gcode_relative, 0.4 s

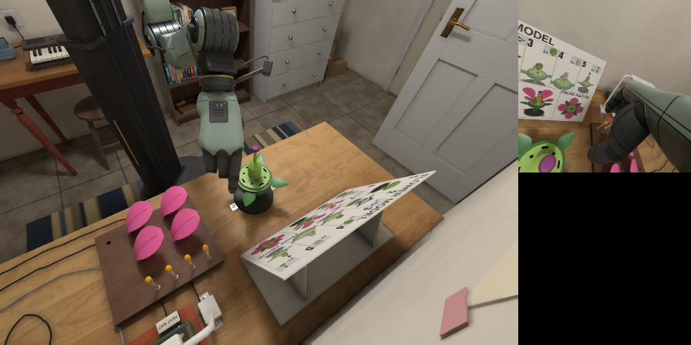R 480 -439 1069, 2 -1 -100, 27 -96 2, 54, tips 20 6 148, 19 106 150, 7 52 90, -13 48 79. Base. Camera 591 -754 1470, -10 62 -78, 98 21 4

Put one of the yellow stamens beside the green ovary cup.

G91 G1 X-21.6 Y-76.1 Z-48.0 A-0.7 B0.1 C-3.2 S30.1
M100 (thumb) -0.3 13.0 0.0
M100 (index) -0.2 -14.2 0.0
